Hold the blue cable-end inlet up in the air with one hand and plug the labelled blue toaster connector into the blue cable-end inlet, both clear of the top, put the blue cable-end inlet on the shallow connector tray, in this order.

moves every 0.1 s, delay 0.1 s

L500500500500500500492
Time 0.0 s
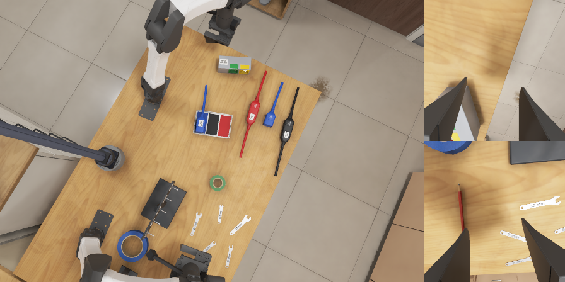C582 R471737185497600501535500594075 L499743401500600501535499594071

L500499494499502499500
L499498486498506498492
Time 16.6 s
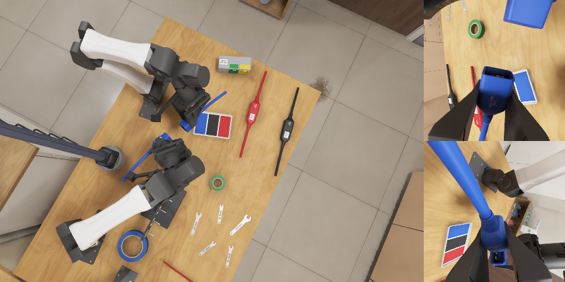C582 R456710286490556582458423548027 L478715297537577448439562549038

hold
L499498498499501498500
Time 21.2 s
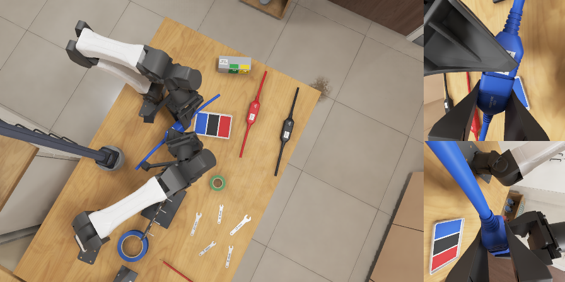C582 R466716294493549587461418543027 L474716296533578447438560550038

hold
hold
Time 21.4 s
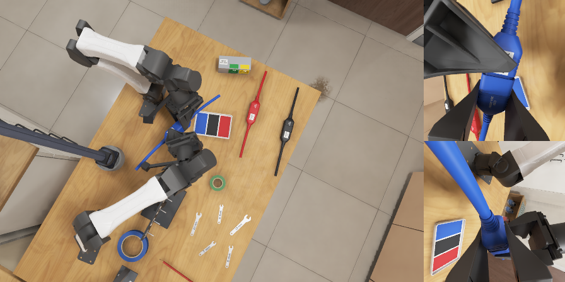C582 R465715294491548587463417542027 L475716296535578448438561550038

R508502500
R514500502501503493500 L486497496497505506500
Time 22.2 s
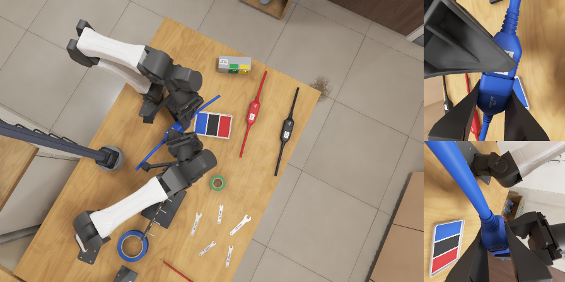C582 R466716294492548588461418542027 L474716295532579447439559552038

R582466523516516457500 L417465469469526531500
R585464524517516455500 L415463468468526532500
L415462468
L416462468468526532500
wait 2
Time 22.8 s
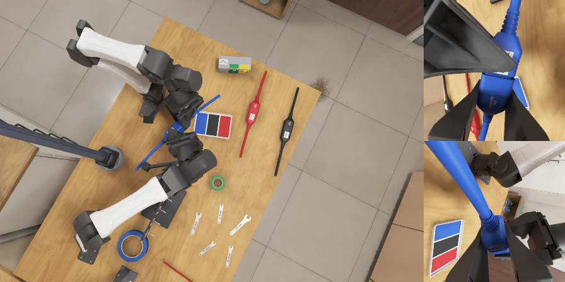C582 R466716294492548588461418541027 L474716295532579447438559552038

R594458527519519451500 L406457466464529536500
R602452529521521446500 L397452465460531541500
R607448530522522443500 L392447464458533543500
R611444530524523441500 L388443464456534546500
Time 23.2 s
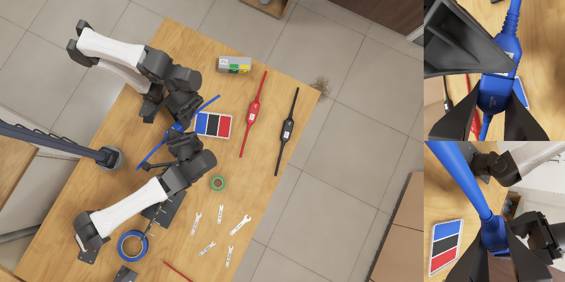C582 R467716294493547588460418541027 L473716295531579447439559552038

R612442530524524440500 L387441463455534547500
R613441530 L386440463454534547500
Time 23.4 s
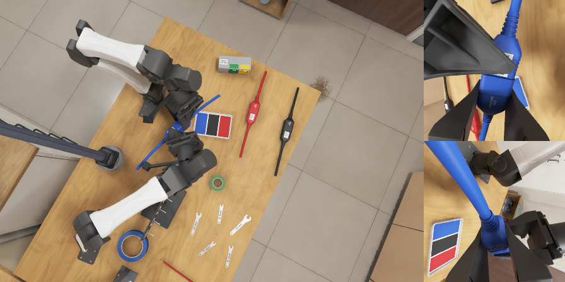C582 R467716294494547588460418541027 L473717295530579447439559553038

R610443529523523442500 L390443464455532546500
R500500500500500500500 L500500500500500500500
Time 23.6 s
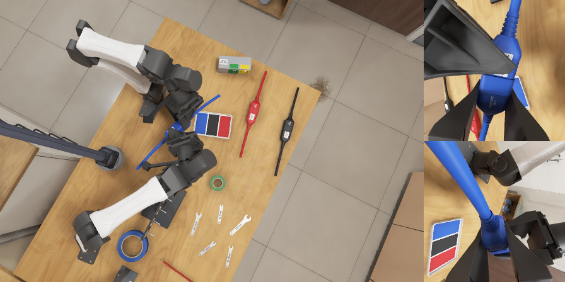C582 R467716294494547588460418541027 L473717296530580447439559553038

hold
hold
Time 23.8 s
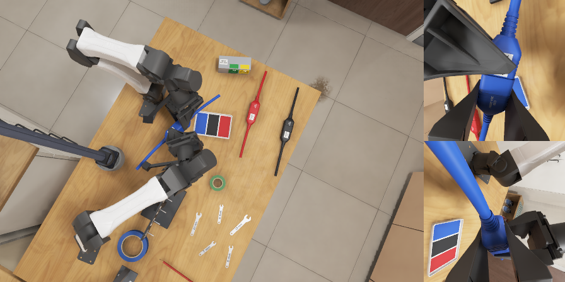C582 R465716294491547588463417541027 L474717296533580449438559553038

hold
hold
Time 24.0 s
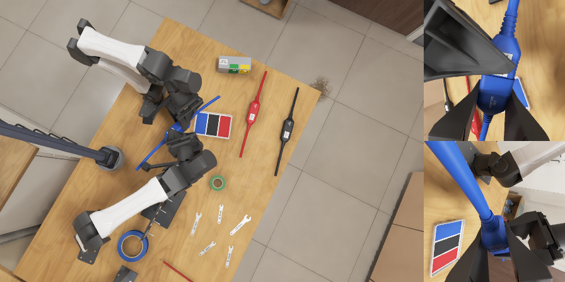C582 R465716294491547588462417540027 L475716295535578448439561551038

R503502499499501499500 L500499502502501499500
R497502497499501502500 L507500505504499496500
R496502496499501503500 L508501507504498496500
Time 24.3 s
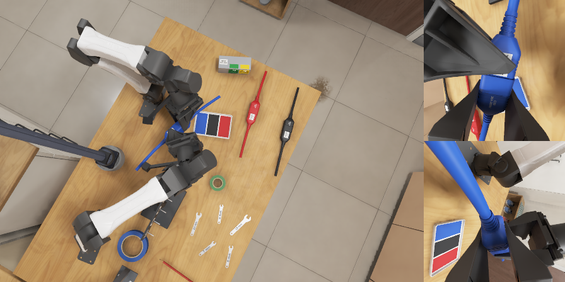C582 R465715294490546588462416540027 L476716295536578449440562551038

R498503496 L505500505504499497500
R503501498499501500500 L498500501501501500500
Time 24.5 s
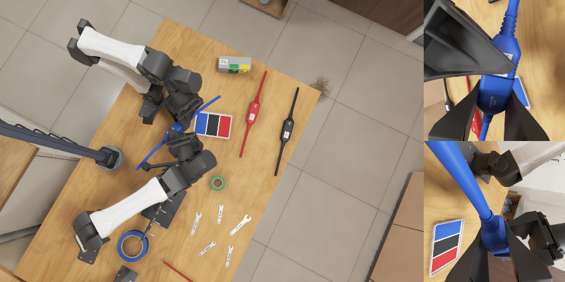C582 R465716294491546588462416540027 L476716295535578448440561552038

R509499500500502496500 L491499498499504503500
R510499501 L491499498
R509499501500503496500 L491499498499503503500
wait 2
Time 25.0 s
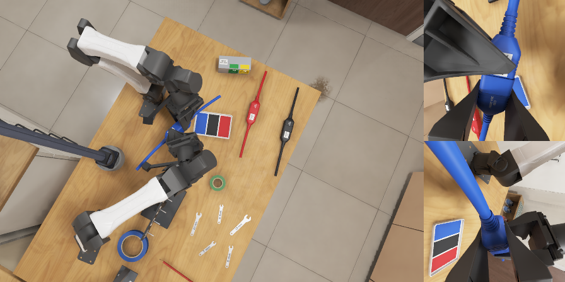C582 R465716294491546588462416540027 L476716295535578448440561552038

R509499500500502496521
hold
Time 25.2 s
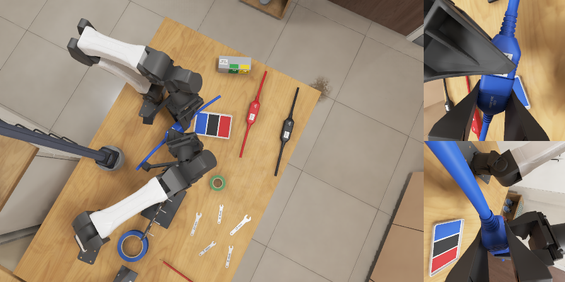C582 R465716294491546588462416540040 L475716295535578449440561552038

hold
hold
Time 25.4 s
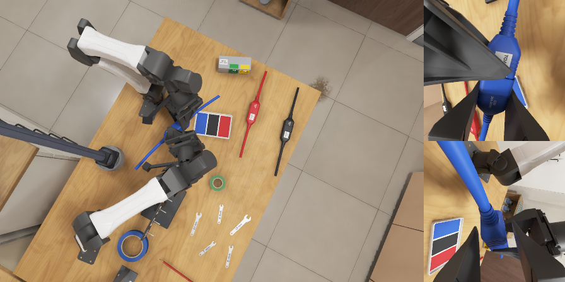C582 R466715294492546588461417540048 L475717295533579449439559553038

R507500500500502497500
R509497498
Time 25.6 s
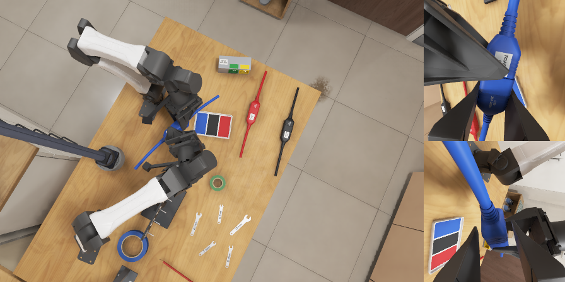C582 R466715294492546589461417540048 L474717295533579449439559553038

R510495493
R513489487
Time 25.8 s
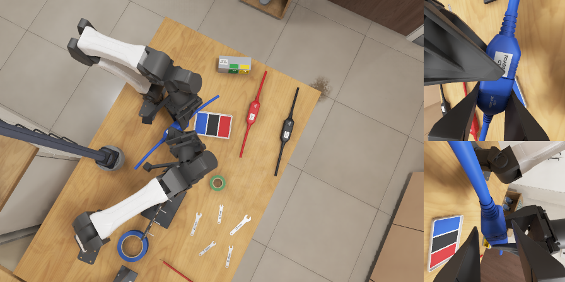C582 R468714293494546589460417540048 L474717295533580449439559553038

R516484481 L497496496498503500500
R517480476 L501499497501506499500
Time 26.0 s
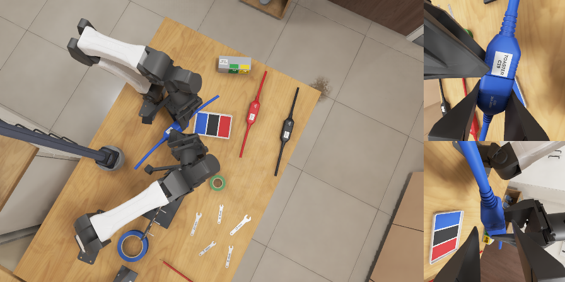C582 R471711290495546589460418540048 L474717295533580449439559553038

R514481474 L508502498504510498500
R504486477 L517506500510517496500
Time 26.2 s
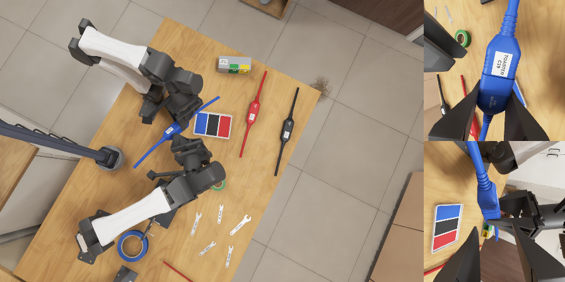C582 R474707284495546589460418540048 L475718296530582451442557559038

R495492484 L525509501515523496500
R490499491 L530511502517527496500
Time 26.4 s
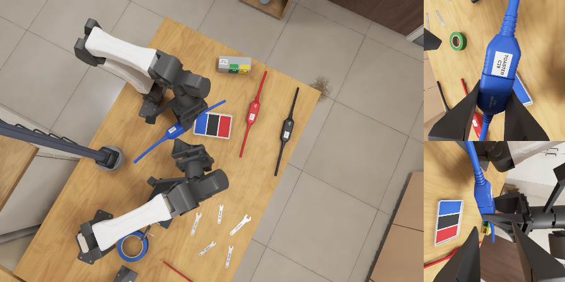C582 R473705281495546589460418540048 L480721296526586455454551572038

R488500496 L533512503519530496500
R491499498 L533513503519532497500
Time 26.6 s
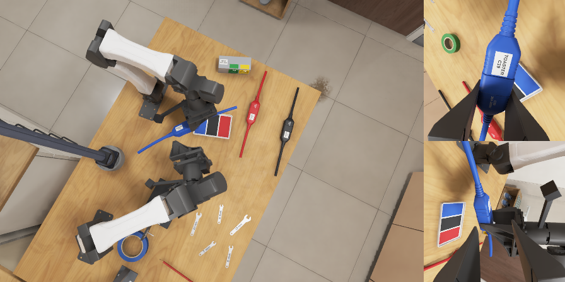C582 R470706280494546588461418541048 L488725297519592465476539589038

L533514502518532499500
L530516502517533501500
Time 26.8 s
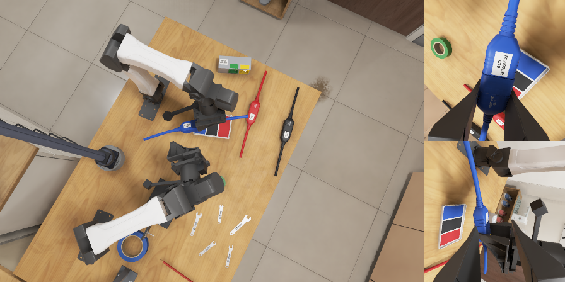C582 R470706280494546589460418540048 L494727297515595472491530595038

L526517503516533503500
R499498500 L520521504516534504500
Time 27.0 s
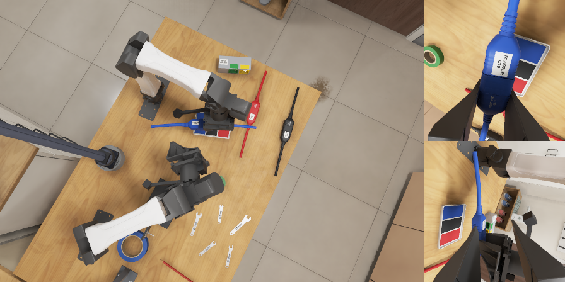C582 R470706280494546589460418540048 L501732298507598482518516597038

L516526506515534505500
L509531508514533506500
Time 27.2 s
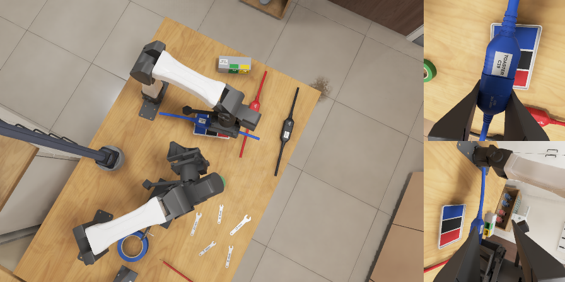C582 R470706280494546589460418540048 L503736299503599489534509593038

L504533510512530506500
L498528509510524506500
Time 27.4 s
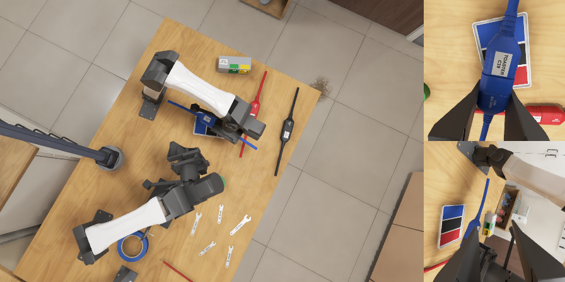C582 R470706280494546589460418540048 L505745301497600499556502583038

L496520507507517505500
L495511505504509503500
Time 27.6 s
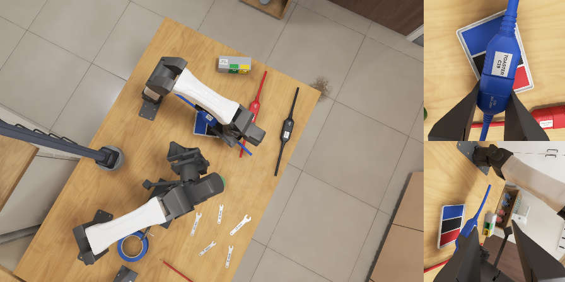C582 R470706280494546589460418540048 L505748301496600503563501578038

hold
hold
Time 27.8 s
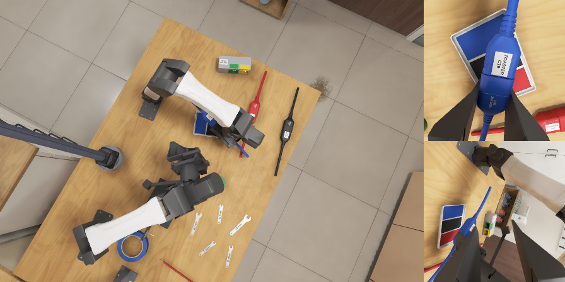C582 R470706280494546589460418540048 L504749302495600504565500576038

hold
L498503500501500500500
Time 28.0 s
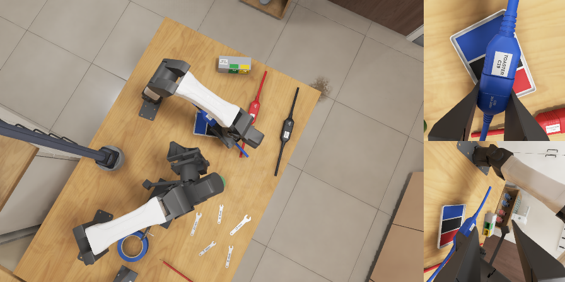C582 R470706280494546589460418540048 L504749302495600504565500576038

L499507500501498499500
L499513499500497497500
